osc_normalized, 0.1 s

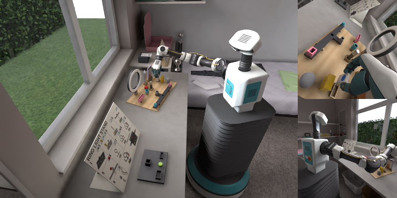R 433 -573 91, 0 0 -100, 62 79 0, 27, tips 14 26 125, 21 67 126, 7 69 128, -10 40 66, -21 39 60. Base. Camera 765 867 1002, -13 -77 -63, -98 20 -4

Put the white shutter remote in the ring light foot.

[0.048, 0.117, 0.033, 0.000, 0.001, 0.008, 0.76, 0.003, 0.013, -0.008, 0.000, 0.000, 0.000, -0.006, -0.009, -0.006, 0.000, 0.000, 0.000, 0.000, 0.000, 0.000, 0.000, 0.000, 0.000]
